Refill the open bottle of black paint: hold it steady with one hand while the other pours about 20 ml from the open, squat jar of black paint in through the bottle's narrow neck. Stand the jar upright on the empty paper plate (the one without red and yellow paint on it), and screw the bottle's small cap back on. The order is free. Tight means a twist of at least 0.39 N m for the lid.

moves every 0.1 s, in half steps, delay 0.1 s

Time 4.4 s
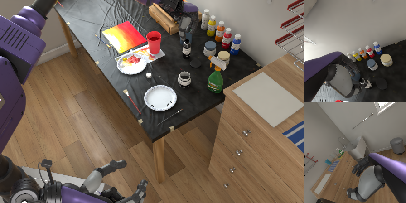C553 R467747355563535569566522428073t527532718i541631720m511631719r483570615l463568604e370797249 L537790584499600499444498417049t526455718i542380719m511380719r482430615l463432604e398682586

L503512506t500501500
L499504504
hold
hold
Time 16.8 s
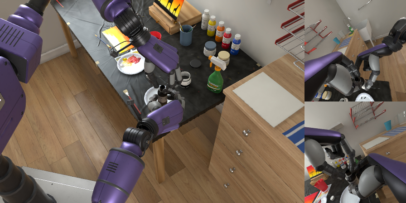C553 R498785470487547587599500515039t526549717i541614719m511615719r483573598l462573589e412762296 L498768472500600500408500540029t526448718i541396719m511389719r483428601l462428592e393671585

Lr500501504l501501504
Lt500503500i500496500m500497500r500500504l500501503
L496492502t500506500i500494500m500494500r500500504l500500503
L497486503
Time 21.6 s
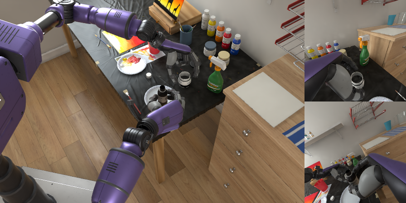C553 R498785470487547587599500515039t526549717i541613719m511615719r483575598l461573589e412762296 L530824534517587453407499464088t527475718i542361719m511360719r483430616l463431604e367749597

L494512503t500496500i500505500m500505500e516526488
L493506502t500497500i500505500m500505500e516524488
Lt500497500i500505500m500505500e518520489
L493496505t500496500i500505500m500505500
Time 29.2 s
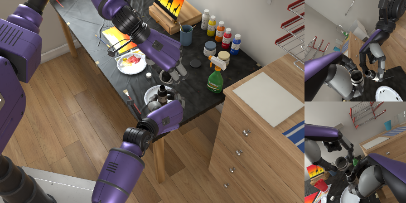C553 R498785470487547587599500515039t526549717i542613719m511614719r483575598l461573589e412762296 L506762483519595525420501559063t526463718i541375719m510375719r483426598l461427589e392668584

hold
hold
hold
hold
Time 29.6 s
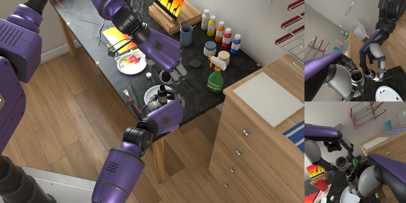C553 R498785470487547587599500515039t526549717i542613719m511614719r483575598l461573589e412762296 L506762483519595525420501559063t526463718i541375719m510375719r483426598l461427589e392668584

hold
hold
hold
L497498500503500500500
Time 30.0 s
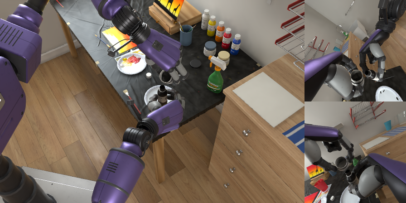C553 R498785470487547587599500515039t526549717i542613719m511614719r483575598l461573589e412762296 L506762483519595525420501559063t526463718i541375719m510375719r483426598l461427589e392668584

L496498499
L494500495501500499500
L493500496503500497500
L493502496506500497500
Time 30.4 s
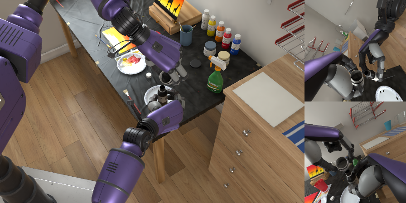C553 R498785470487547587599500515039t526549717i542613719m511614719r483575598l461573589e412762296 L505763482520594526420500559063t526463718i541375719m510375719r483426598l461427589e393667583

L493500493506500497500
L493498493507500495500
Rt503523494i498487496 L493496496508502494500
L491496498510502492500
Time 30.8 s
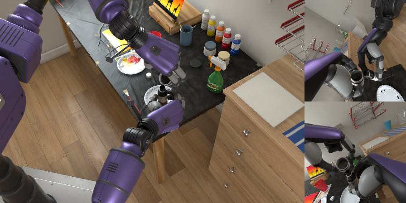C553 R498785470487547587599500515039t526549717i542613719m511614719r483575598l461573589e412762296 L505763481523592531419500559063t526463718i541375719m510375719r483426598l461427589e395664581

L493496496510500492500
L493498496510500492500
L494498497511500494500
L494496497511500494500
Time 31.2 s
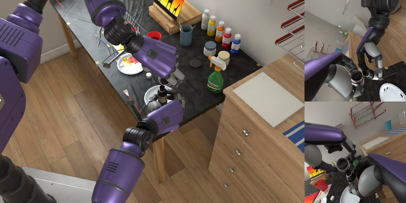C553 R498785470487547587599500515039t526549717i541613719m511614719r483575598l461573589e412762296 L504763480528588538420500559063t526463718i541375719m510375719r483426598l461427589e397660578

L493494496510500495500
L493496496507502495500
L496498499506502497500
L496498502504500498500
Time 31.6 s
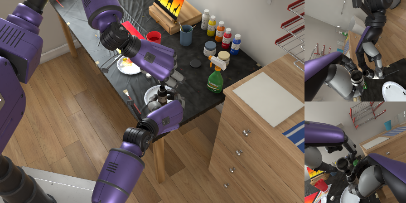C553 R498785470487547587599500515039t526549717i541613719m511614719r483575598l461573589e412762296 L504762480532584543420500560063t526463718i541375719m510375719r483426598l461427589e399656574

hold
L496496499501500499500
L494496500503500497500
hold
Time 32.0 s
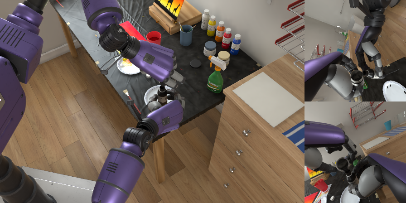C553 R498785470487547587599500515039t526549717i541613719m511614719r483575598l461573589e412762296 L504762480533583545420500560063t526463718i541375719m510375719r483426598l461427589e400655572

L497496500503500497500
L497496500504500498500
hold
L497496500501500499500
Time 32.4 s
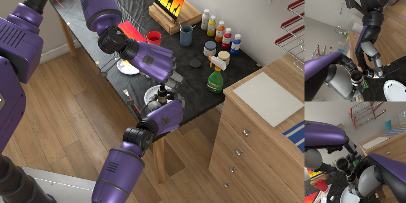C553 R498785470487547587599500515039t526549717i541613719m511614719r483575598l461573589e412762296 L504762480534582546420500560063t526463718i541375719m510375719r483426598l461427589e401654571

L496498502503500497500
hold
L496496499504500498500
L496496499
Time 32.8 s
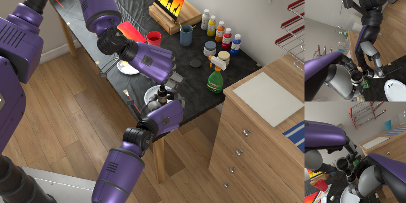C553 R498785470487547587599500515039t526549717i541613719m511614719r483575598l461573589e412762296 L504762480536580548420500560063t526463718i541375719m510375719r483426598l461427589e402653570

hold
hold
hold
hold
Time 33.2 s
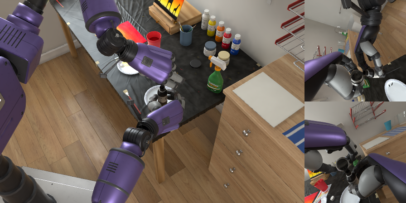C553 R498785470487547587599500515039t526549717i541613719m511614719r483575598l461573589e412762296 L504762479536580549420499560063t526463718i541375719m510375719r483426598l461427589e403652569

hold
hold
hold
hold
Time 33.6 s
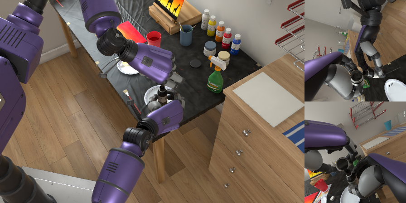C553 R498785470487547587599500515039t526549717i541613719m511614719r483575598l461573589e412762296 L504762479536580549420499560063t526463718i541375719m510375719r483426598l461427589e402652569

hold
hold
hold
hold
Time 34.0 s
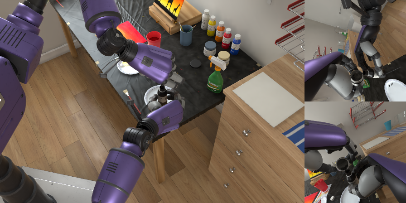C553 R498785470487547587599500515039t526549717i541613719m511614719r483575598l461573589e412762296 L504762479536580549420499560063t526463718i541375719m510375719r483426598l461427589e402652569

hold
hold
hold
hold
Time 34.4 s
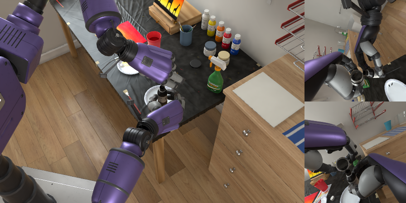C553 R498785470487547587599500515039t526549717i541613719m511614719r483575598l461573589e412762296 L504762479536580549420499560063t526463718i541375719m510375719r483426598l461427589e402652569

hold
hold
L499498501497500500500
L500498503494500503500
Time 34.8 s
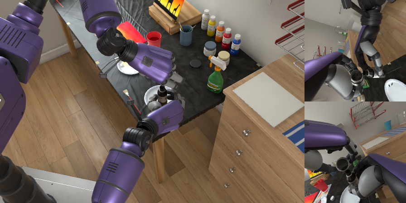C553 R498785470487547587599500515039t526549717i541613719m511614719r483575598l461573589e412762296 L504762479536580548420500560063t526463718i541375719m510375719r483426598l461427589e402652569

L500498506488500508500
L502496507484500512500
L502496510484500512500
L502496507483500509500
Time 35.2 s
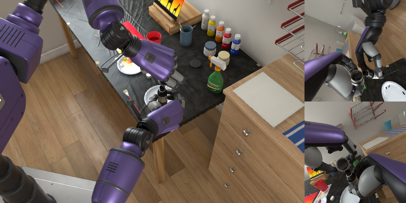C553 R498785470487547587599500515039t526549717i541613719m511614719r483575598l461573589e412762296 L504763480530586541420499560063t526463718i541375719m510375719r483426598l461427589e399656573

L499494504487498505500
L497492503493498502500
L497494503497498500500
L499496501
